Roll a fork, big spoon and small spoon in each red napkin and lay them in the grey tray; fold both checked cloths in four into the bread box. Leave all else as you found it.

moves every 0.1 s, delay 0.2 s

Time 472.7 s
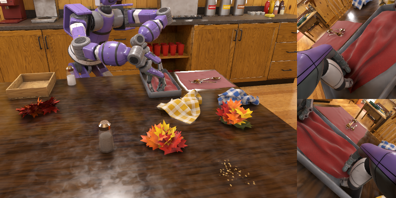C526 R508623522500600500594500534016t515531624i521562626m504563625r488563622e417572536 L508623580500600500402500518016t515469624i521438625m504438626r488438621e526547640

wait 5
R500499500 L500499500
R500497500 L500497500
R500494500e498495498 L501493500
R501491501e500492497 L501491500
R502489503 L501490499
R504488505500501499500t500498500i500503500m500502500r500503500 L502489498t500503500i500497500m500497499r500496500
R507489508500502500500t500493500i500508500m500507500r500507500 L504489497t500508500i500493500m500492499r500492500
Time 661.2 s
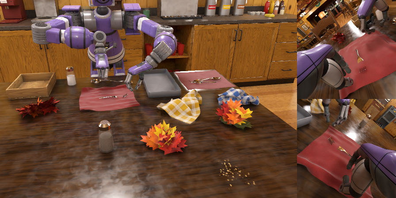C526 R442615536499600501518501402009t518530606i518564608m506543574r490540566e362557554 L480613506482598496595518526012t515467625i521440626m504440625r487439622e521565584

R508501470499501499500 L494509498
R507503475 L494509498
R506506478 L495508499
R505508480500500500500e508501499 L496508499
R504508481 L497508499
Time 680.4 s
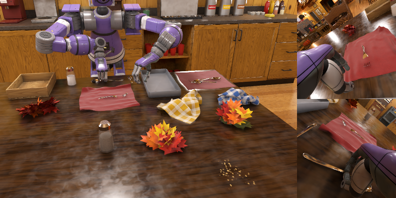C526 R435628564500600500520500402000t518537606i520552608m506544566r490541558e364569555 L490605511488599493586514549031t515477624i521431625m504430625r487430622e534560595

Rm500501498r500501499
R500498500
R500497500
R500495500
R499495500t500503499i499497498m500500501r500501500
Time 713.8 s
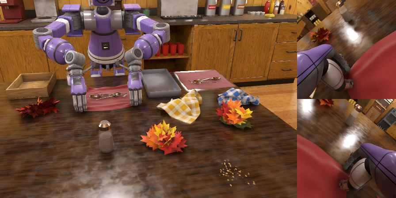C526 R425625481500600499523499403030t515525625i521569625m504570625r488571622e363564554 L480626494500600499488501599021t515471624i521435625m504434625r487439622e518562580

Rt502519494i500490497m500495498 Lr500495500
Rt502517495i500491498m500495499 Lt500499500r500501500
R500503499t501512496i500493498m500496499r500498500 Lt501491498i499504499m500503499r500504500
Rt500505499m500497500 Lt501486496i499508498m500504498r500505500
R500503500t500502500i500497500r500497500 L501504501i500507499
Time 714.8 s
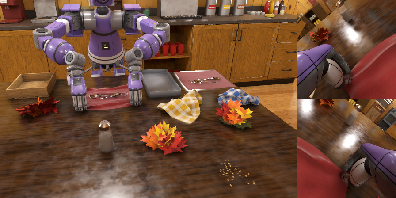C526 R425626481500600499523499403003t516542621i521558623m504562623r488560622e363564554 L480626494500600499488501599005t516459621i521442623m504437624r487439622e518562581

Rt500494502i500503501r500499500 Lt500505502
Rm500501501 Lt500502501i500499501m500501501r500501500
Rt500493502i500503501r500502500 Lt500502501i500498501
Ri500504501m500502501r500502500 Lt500498500i500501500m500503500r500501500
Rt500500501i500501501m500500501r500500499 L500505501t501495498i500502499m500504499r500502500
Rt500506499i500497500m500499500r500499500 Lt500496499i500502500m500503499
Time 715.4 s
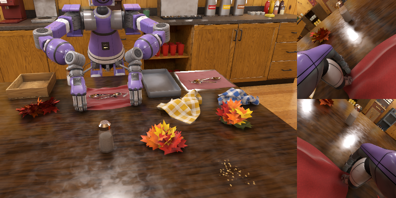C526 R425626481500600499523499403007t516539622i521560624m504562624r488559622e363564554 L480626493500600499488501599009t515463623i520441624m504437625r487442622e518562580

Rt501510497i500495499m500497499 Lt500505501i501497501m500499500
R500504500t501513495i500492497m500496498r500498500 Lt500503501i500498501m500499500
R500504501501500500500t501509497m500496499 L501505501t500497499i500501500m500501500
Rt500505498i499494498m500498500 Lt501490497i500504499m500504499
R500504501 Lt501489496i500505498
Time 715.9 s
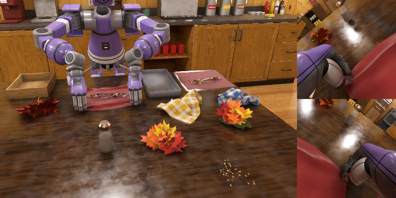C526 R425626481501600499523499403000t516546620i521559624m504559623r488558622e363564554 L480626493500600499488501599005t516461622i521443624m504439624r487444622e518562581

Rt501508497i499492498m500498500r500499500 Lt501488495i500506498m500504499r500501500
R500505500t501509496m500497499 Li500506498m500503499
Ri500491497r500499500
Rt501510496i500491497m500497499r500499500 L500505500r500501500
Lt502491496m500503499
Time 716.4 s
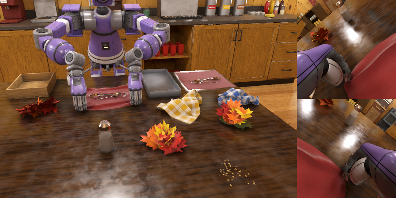C526 R425626481501600499523499403000t516546621i520558624m504558624r488557621e363564554 L480626494500600499488501599000t516454620i521445623m504443623r487444622e518562581

R500504501
Rt501511496r500499500
Ri499490497 Li499506498
Rm501497499 Lr500501500
R500505500t501511495m501496498r500499500
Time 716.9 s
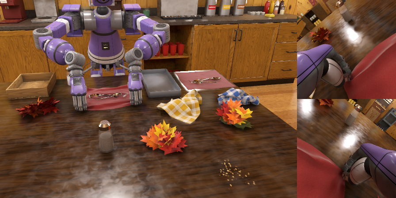C526 R425626481501600499522499403000t516546621i521558624m504557624r488555621e363564554 L480626493500600499488501599000t516454620i521446623m504444623r487445622e518562581

Ri500489496
hold
Lt502490496
hold
hold
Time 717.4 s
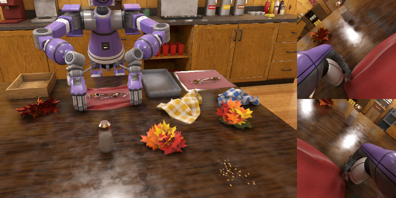C526 R425626481501600499523499403000t516546621i521558625m505557624r488554621e363564554 L480626493500600499488501599000t515454620i521446623m504444623r487446622e518562580

Li500507498
hold
hold
Lm501503499
hold
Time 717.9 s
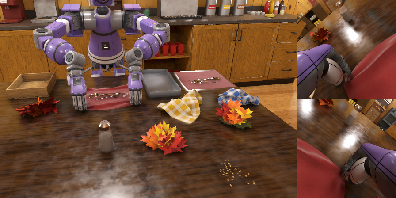C526 R425626481501600499522499403000t516546621i521558625m505557624r488554621e363564554 L480626493500600499488501599000t516454621i521446623m504444624r487446622e518562581

hold
Lr500501500
Lt501489496
hold
R500504501 L500505501
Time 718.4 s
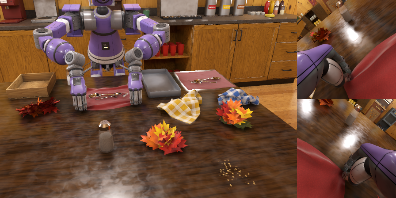C526 R425626481501600499522499403000t516546621i521558625m505557624r488554621e363564554 L480626493500600499488501599000t516454621i521446623m505444624r487446622e518562581

R500503502 L500504501i499508497m500504498
R499501503 L500501502
R499498504 L500498502
R498494505 L500495503
R498491505 L500491503t502489495
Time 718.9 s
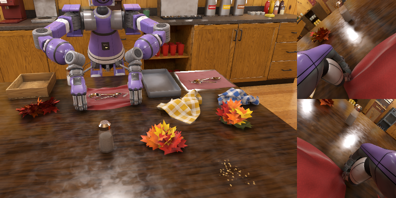C526 R424626482501600499523499403000t516546621i521558625m505557624r488554621e362564554 L480626494500600499488500599000t516453621i521445624m504444624r487447622e518562581

R499489506 L500489503
R499489506500500501500 L500489503500499499500
R498489507 L499490504
R498490509 L499490506500500500500m500504499
R498490510 L498490509
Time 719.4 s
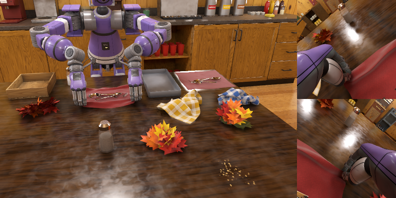C526 R424621485500600499523499403000t516546621i521558625m505557624r488554621e359562555 L480621496501600499488501599000t515453621i521445624m504444624r487447622e520560582

R498489511 L498489511
R498489512 L498489512m500504498r500501500
R498490512 L498490512
R498491512 L498491512
R498492513 L497492513
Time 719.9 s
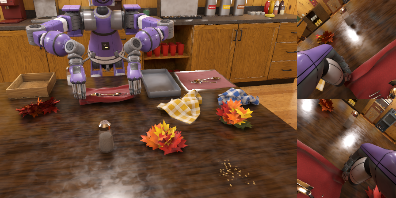C526 R423616490500600499523499403000t516546621i521558625m505556624r488554621e354559556 L479616500500600499488501599000t515453621i521445624m504444624r487447622e523557584

R497493514e491493503 L497493514e507493505
R497495515 L497494514
R497496515 L498496515
R498497515 L497498515
R498499515 L497500515
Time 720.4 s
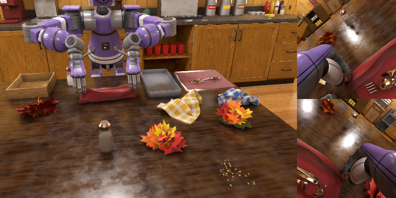C526 R421612498500600499523499403000t516546621i521558625m505556624r488554621e349557558 L478612508501600499488501599000t515453621i521445624m504445624r487448622e527555587

R497502514 L498502514
R498505513 L498504513
R498506512 L498506512
R498507511 L498507511
R498506509 L498506509
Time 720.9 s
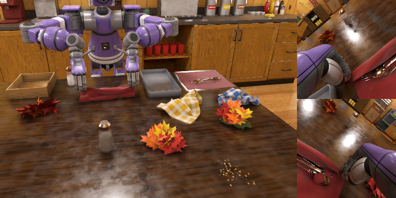C526 R420612506500600499523499403000t516546621i521558625m505556624r488554621e345557560 L477612516500600499488501599000t515453621i521445624m504445624r487448622e530555590

R499505507 L498505507
R499503505 L499503505
hold
L500501501
hold
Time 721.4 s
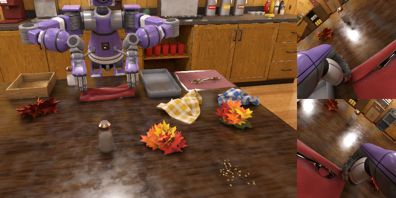C526 R419615510500600500523500403000t516546621i521558625m505556624r488554621e343559561 L476615519500600499488501599000t515453621i521445624m504445624r487448622e532557592

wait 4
L500499500
hold
hold
hold
R500502501 L500501500
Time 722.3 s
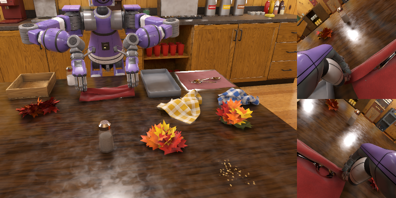C526 R419615510500600500523500403000t516546621i521558625m505556624r488554621e343559561 L476615520500600500488500599000t515453621i521445624m504445624r487448622e532557592

R499503502 L500502501e500497500
R499505503500501500500 L500504503
R499507504 L499506504
R499509505 L499509505
R499508505 L499509505
R499509504500500499500e498501501 L500509504
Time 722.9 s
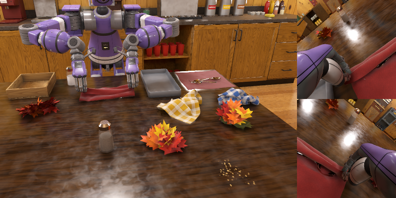C526 R419617511500600500522500402000t516546621i521558625m505556624r488554621e343560561 L476616521500600500488501599000t515453621i521445624m504445624r487448622e532556592

R499509503 L500508503
R500507502 L500507502
R500506502 L500506501
R500505501 L500505501
R500503501 L499503501
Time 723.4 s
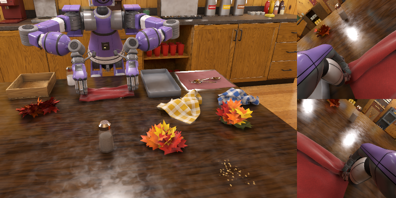C526 R419621513501600499522499402000t516546621i521558625m505556624r488554621e342561562 L476621522500600500488501599000t515453621i521445624m504445624r487448622e532559592

hold
hold
hold
hold
hold
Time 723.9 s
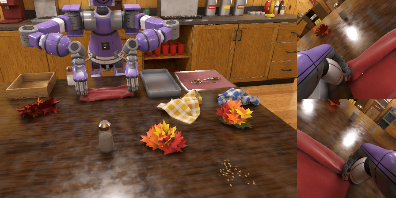C526 R419622513501600500522499402000t516546621i521558625m505556624r488554621e342562562 L475622523500600500488500599000t515453621i521445624m504445624r487448622e532560592

hold
hold
hold
hold
hold
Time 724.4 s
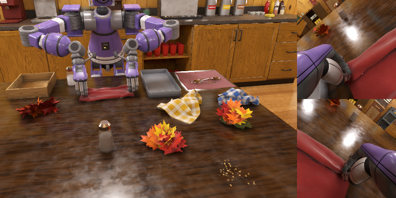C526 R419622513501600500522499402000t516546621i521558625m505556624r488554621e342562562 L475622523500600500488500599000t515453621i521445624m504445624r487448622e532560592

hold
hold
hold
hold
hold
hold
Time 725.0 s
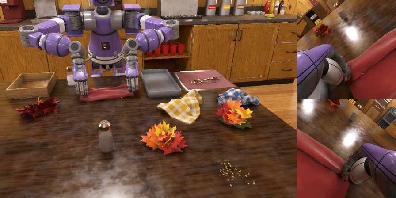C526 R419622513501600500522499402000t516546621i521558625m505556624r488554621e342562562 L475622523500600500488500599000t515453621i521445624m504445624r487448622e532560592

hold
Rt501511495m500497499 Lt502490496
Rt500503498i499495498m500501500r500504501 Lt501498499i500503499m501500500r500495500
Rt499489502i500503500m499507501r500509500 Lt500511502i500494501m500493501r500492499
Rt499481503i500509501m499511502 Lt500520503i500488501m500489501r500487500
Rt499480503i500510501r500509500 Lt500520503m500489501r500491500
Rt500488502i500507501r500506500 Lt500512502r500492500
Ri500502500 Lm500498500r500496500
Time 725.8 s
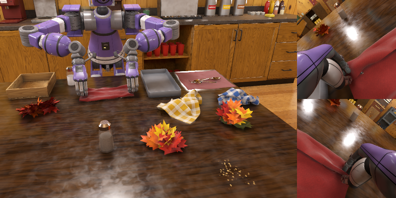C526 R419622513501600500522499402015t515534624i521563625m504565625r488562621e342562562 L475622523500600500488500599014t515466623i521437625m504436625r487438621e532560592

Rr500502500
hold
R499501501 L500501501
hold
R500501502 L500501502
R500501502 L500501502
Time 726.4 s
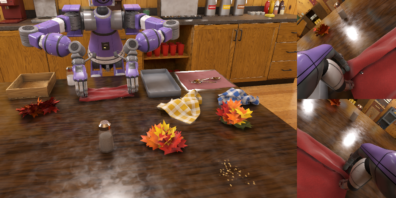C526 R419623513501600500522499402027t515526625i521567625m504567626r488568622e342562562 L475622523500600500488500599026t515474625i521433625m504433625r487432621e532560592

R499501503 L499501503
R499501504 L499501505
R499501506 L499501506
R499501507 L499501507
R498501508 L499500507
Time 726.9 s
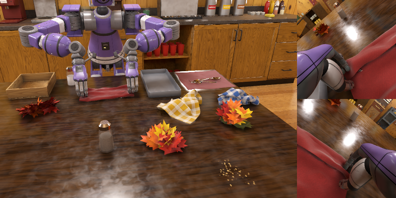C526 R418623515501600499522499402027t515526625i521567625m504567626r488568622e341562562 L475623525500600500488501599026t515474625i521433625m504433625r487432621e533560593

R498501508 L499500508
R499501508 L499501508
R499501508 L498501508
R499501507 L498501507
R499500506 L499501506e501497501
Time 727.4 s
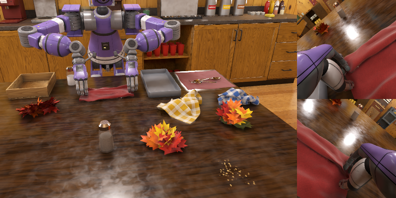C526 R418623519501600499522499402027t515526625i521567625m504567626r488568622e340563563 L474623529500600499488501599026t515474625i521433625m504433625r487432621e534561595

R499500504 L499501504
R499500502
R500501501 L500500501
L500500501
hold
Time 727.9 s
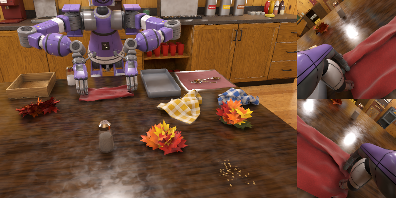C526 R417624521501600500522499402027t515526625i521567625m504567626r488568622e339563564 L474623531500600500488501599026t515474625i521433625m504433625r487432621e534560595

hold
R500499501t500498500i500502500m500502500r500503500 L500499500t500502500i500497500m500498500r500497500
R500497502 L500498501
R499495503i500502500r500502500 L499495504m500498500r500498500
R499493505 L499493506
R498491507 L499491507
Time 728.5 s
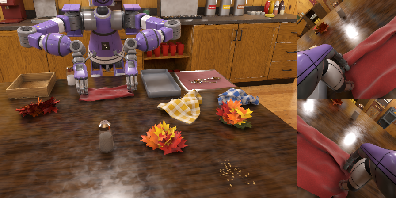C526 R417623522501600499522499402030t515524625i521569625m504569626r488570622e338563564 L474623532500600500488500599030t515476625i521430625m504431625r487430622e535560595

R498488509 L499488508
R498484510e497490501 L498484510
R498482511 L498482511
R498482510 L498482510
R499484509 L498484509
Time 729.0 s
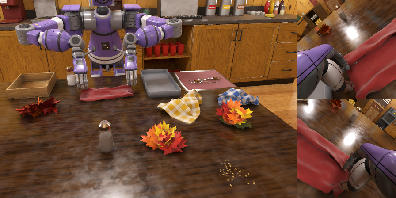C526 R416617526501600499522499402031t515524625i521570625m504569626r488570622e336560565 L473616536500600499488501599031t515476625i521430625m504430625r487430622e536558597

R499489507 L498489507
R499493504 L499493504
R500496501 L500497502
hold
R500500500
